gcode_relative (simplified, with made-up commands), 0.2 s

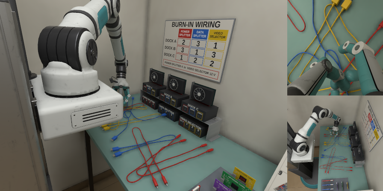R 395 354 892, -25 -42 -87, 37 79 -49, 38, tips 0 28 100, 23 -7 147, 16 22 108, -16 22 108, -23 -7 146. Base. Camera -40 -470 1305, 55 75 -36, 82 -58 6

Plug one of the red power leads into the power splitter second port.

G91 G1 X-24.1 Y14.9 Z-8.1 A1.9 B3.7 C-11.2 S38.6
